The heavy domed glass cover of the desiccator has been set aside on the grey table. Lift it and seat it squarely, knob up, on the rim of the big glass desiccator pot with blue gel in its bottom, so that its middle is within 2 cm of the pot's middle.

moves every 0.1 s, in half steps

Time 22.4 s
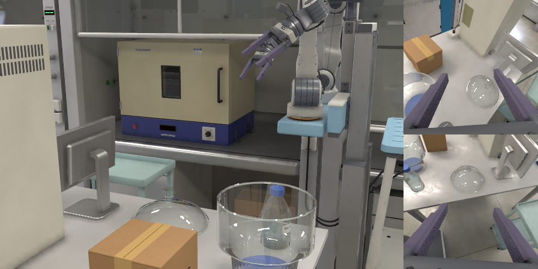C514 R554568748448566446427498569080e647488761 L539534611420558486463470588080e602489691

hold
L494510506499502499500
L484526512499504496500
L470550520497508491500
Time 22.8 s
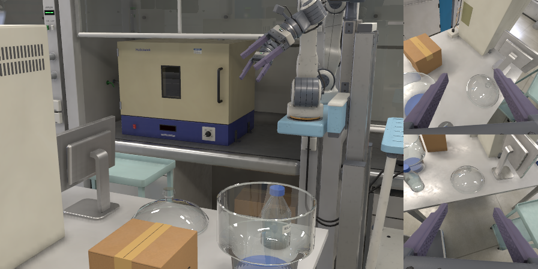C514 R554568748448566446427498569080e647488761 L537537612421559487464471589080e602489691

L457572530496512487500
L447588537495514486500
L439596544493516484500
L438600545493518484500
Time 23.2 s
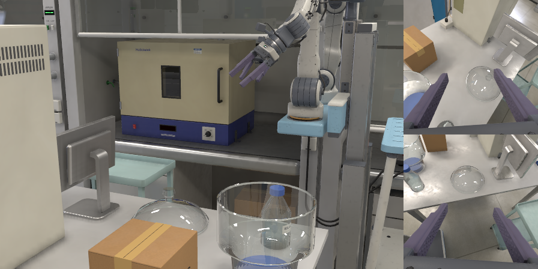C514 R554568748448566446427498569080e647488761 L527553619425566492470477592080e604488688

L437602546493518484500
L435602548493518484500
L437602549493516484500
L437602549493516481500
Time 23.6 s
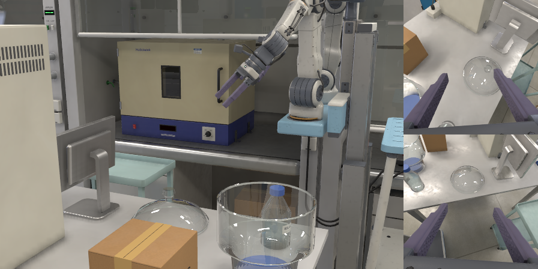C514 R554568748448566446427498569080e647488761 L516572627432573497478483596080e600488680

L435602548493518481500
L435602548493518484500
L437602546493518484500
L437602546493516484500
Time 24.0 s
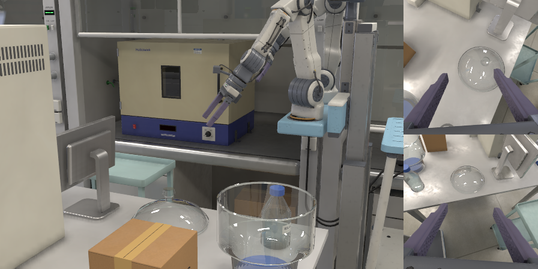C514 R554568748448566446427498569080e647488761 L504590636441580501488490599080e588489669

L435602545493518484500
L437604544495518483500
L437602544495518483500
L438604542493516484500
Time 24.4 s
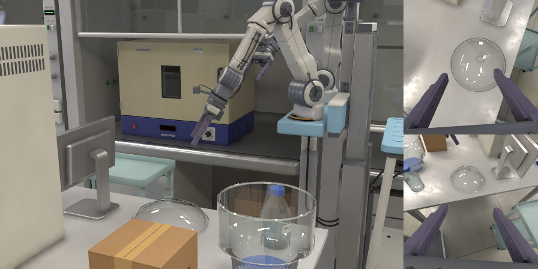C514 R554568748448566447427498569080e647488761 L494607643449586504496494600080e568496663

L440604541493516484500
L442606538493518484500
L443608535493518484500
L448604530493516484500
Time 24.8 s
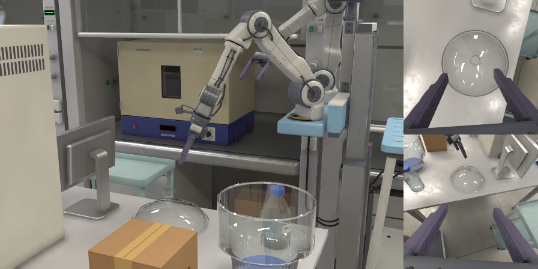C514 R554568748448566447427498569080e647488761 L482629651460592505508498600080e549508661

L453596523495514486500
L464578515496512490500
L476558509496508493500
L486536505499506496500
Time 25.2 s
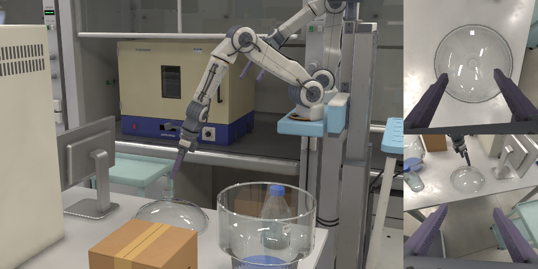C514 R554568748448566447427498569080e647488761 L476643654467594505515500599080e537521661

L493516501499502499500
hold
hold
L499502501
L496518504
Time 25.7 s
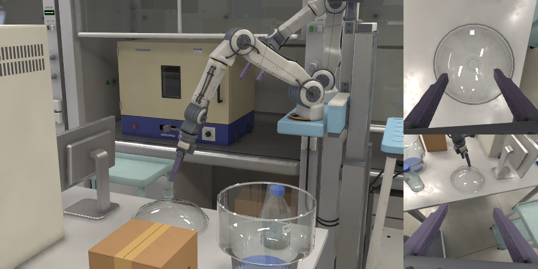C514 R554568748448566446427498569080e647488761 L476644654467594505515500599080e535523661

L493536507
L488554508
L484564510
L480568508500502500500
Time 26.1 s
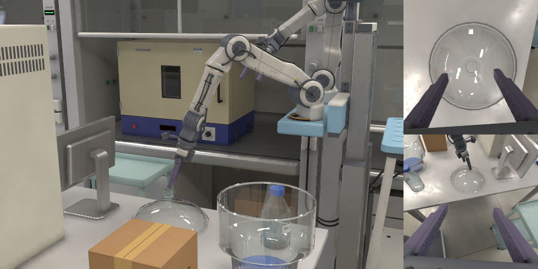C514 R554568748448566446427498569080e647488761 L474651655467594505515500599080e531529661

L479568507
L479560504
L482550504
L486536502
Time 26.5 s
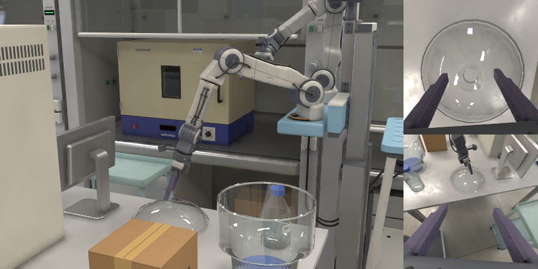C514 R554568748448566446427498569080e647488761 L471663656468594505516500599080e526540661

L490524501
L494512500
hold
hold
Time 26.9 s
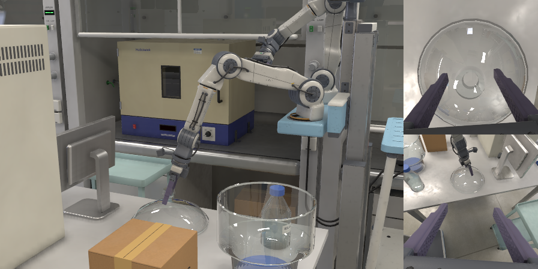C514 R554568748448566446427498569080e647488761 L469667656467594505516500599080e524543661

L500500500500500500460
L500500500500500500460
L500500500500500500460
L500500500500500500490
L500498500500500500490
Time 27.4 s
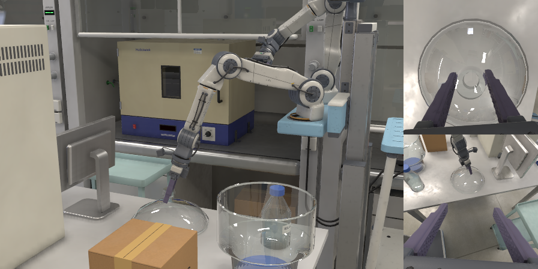C514 R554568748448566446427498569080e647488761 L469667656467594505516500599049e524543661

L500488500500500500490
L500474500
L500450500
L497426500
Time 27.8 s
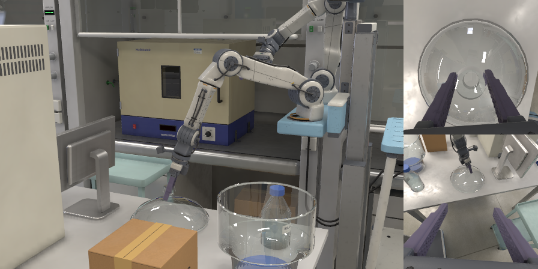C514 R553568748448566446427498569080e647488761 L469663656468595505516500599049e525541661

L499416499
L500426500
L503450500
hold
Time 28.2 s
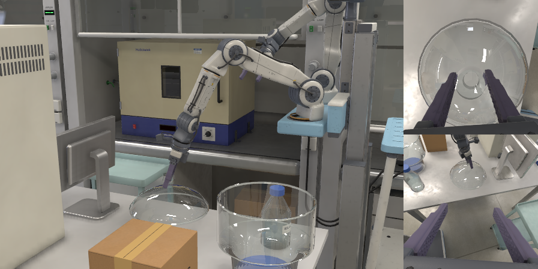C514 R553568748448566446427498569080e647488761 L469653656468594505516500599049e529531662

hold
hold
L504474493500498500500
L510454488500496500500
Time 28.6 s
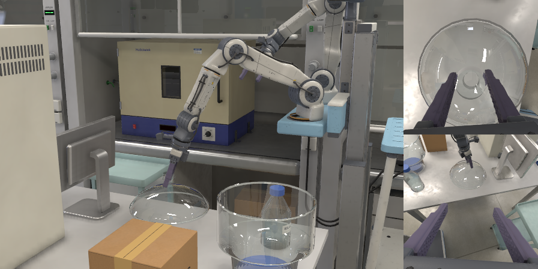C514 R553568748448566446427498569080e647488761 L469651656468595505516500599049e530531662

L516428479500494500500
L520410475501492501500
L523392469501492501500
L526378464499490501500
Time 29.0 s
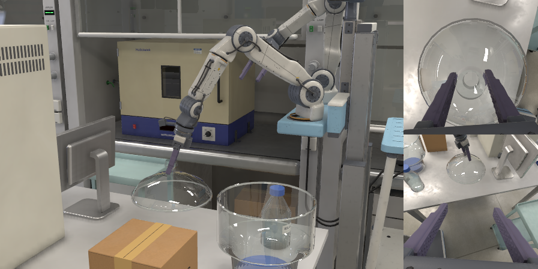C514 R553568748448566446427498569080e647488761 L473635651467594504511500599049e537520662

L529372461500490500500
L532374458500488500500
L538378453500488500500
L544382445500484500500
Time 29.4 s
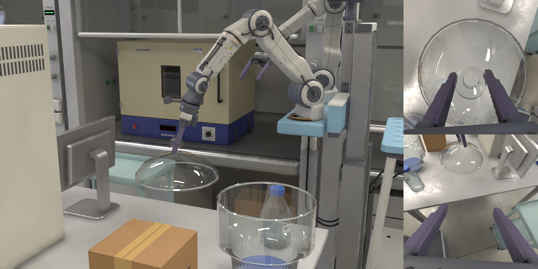C514 R553568748448566446427498568080e647488761 L479614643467594501504500600049e550507662

L550390436500482500500
L554398426500480500500
L563412418500478500500
L567422411500476500500
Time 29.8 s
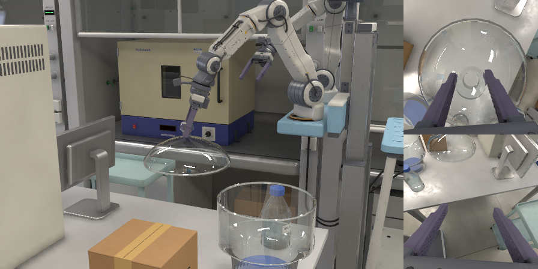C514 R553568748448566446427498568080e646488761 L489597630467594497491499600049e563499661

L572436404500474500500
L575448401499472501500
L579462397499472501500
L580472396499470501500
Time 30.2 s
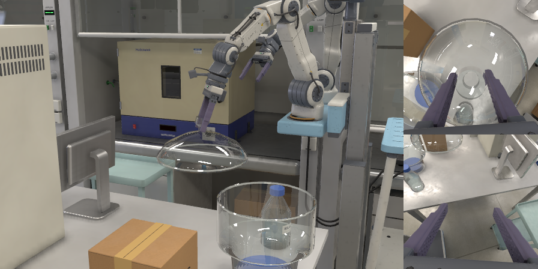C514 R554568748448566446427498568080e646488761 L502590612468594491474500596049e573495659

L581482393500470500500
L581488393500470500500
L581492393500472500500
L581492393500472500500
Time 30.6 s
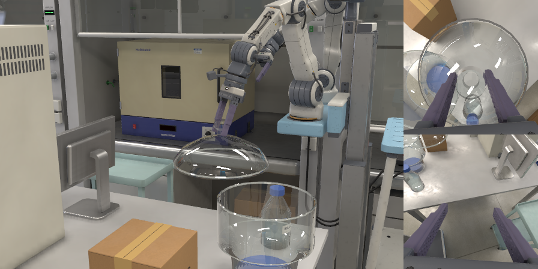C514 R553568748448566446427498568080e647488761 L517589593470594486456500590049e577495653

L582492395500470500500
L583494393499470501500
L583494393499470501500
L580496396500470500500
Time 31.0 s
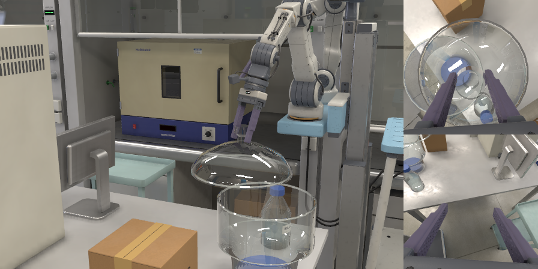C514 R554568748448566446427498568080e647488761 L530589576473594481442499582049e580498645

L575500404500472500500
L567508414497476500500
L554516432497482500500
L542522449500486500500
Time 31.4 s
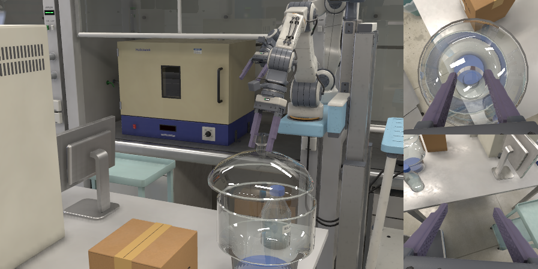C514 R554568748448566446427498569080e647488761 L542591560476594477430500572049e583502637

L526524470500492500500
L513520485
L506508494500498500500
hold
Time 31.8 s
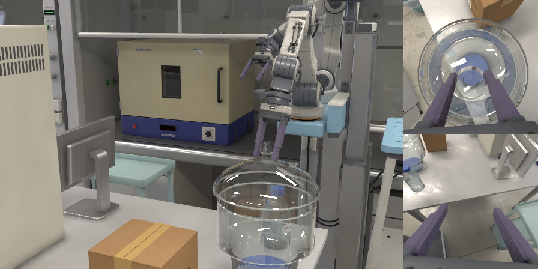C514 R553568748448566446427498569080e647488761 L545596555477595477427500569049e583504633

hold
L501492501
hold
L501496501
L501506501499500501500
L503516503
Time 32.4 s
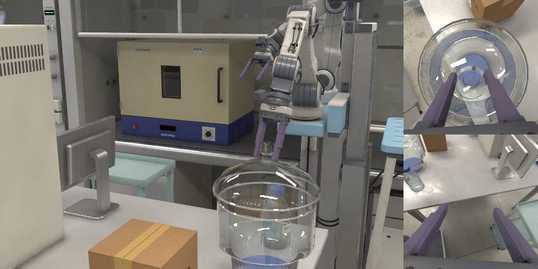C514 R554568748448566446427498569080e647488761 L545597555477594476427500569049e583505632

L503522503
L503520503
L503514503
L501506501
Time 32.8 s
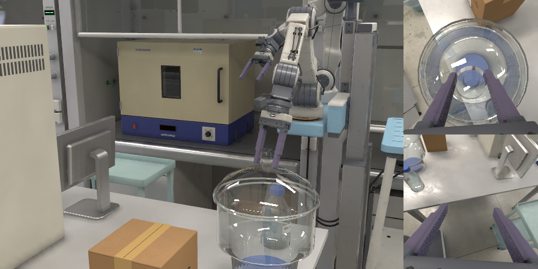C514 R553568748448566446427498569080e647488761 L545602556477594476427500569049e582506631

L501500501
hold
hold
L501504501501500501531
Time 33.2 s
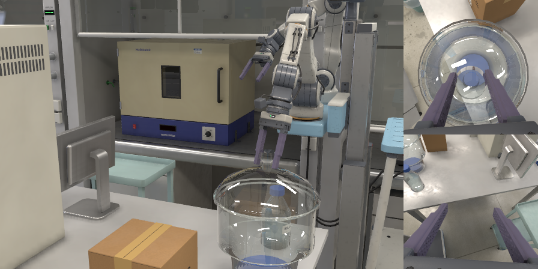C514 R554568748448566446427498569080e647488761 L545602555477594476427500569050e582506631

hold
L501506501
hold
L501492504
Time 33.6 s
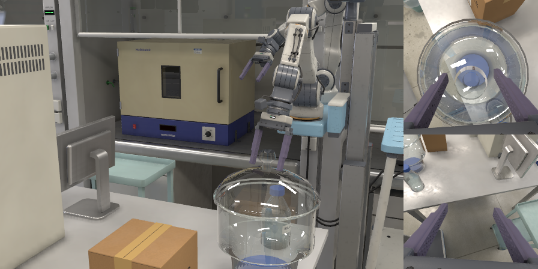C514 R554568748448566446427498569080e647488761 L545603556477594476427499569080e582506631

L507474507
L514446514
L519422520
L523404525
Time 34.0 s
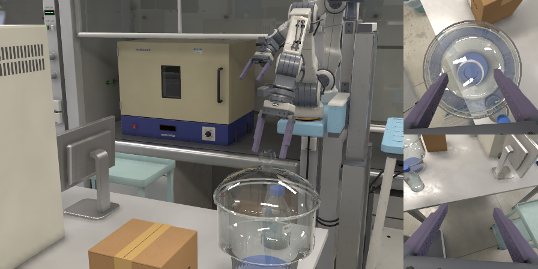C514 R554568748448566446427498569080e647488761 L548593558477594476427499569080e584502635

L525398526
L523406525
L519424520
L512448513
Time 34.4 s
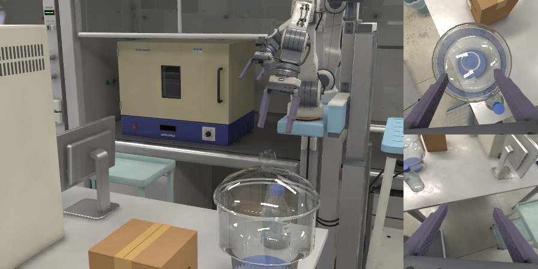C514 R554568748448566446427498569080e647488761 L552577562477594476427500569080e588497644

L506472506
hold
hold
hold
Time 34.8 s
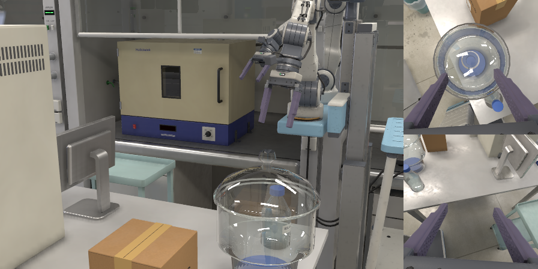C514 R554568748448566446427498569080e647488761 L552575563477594476427499569080e589496646

hold
hold
hold
hold
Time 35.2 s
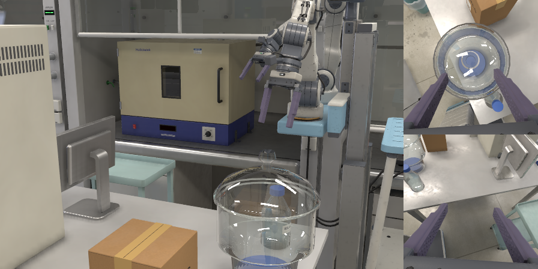C514 R554568748448566446427498569080e647488761 L552575563477594476427499569080e589496645

hold
hold
hold
hold
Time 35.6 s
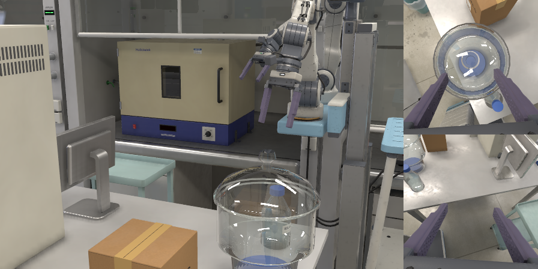C514 R554568748448566446427498569080e647488761 L552575563477594476427499569080e589496645

done
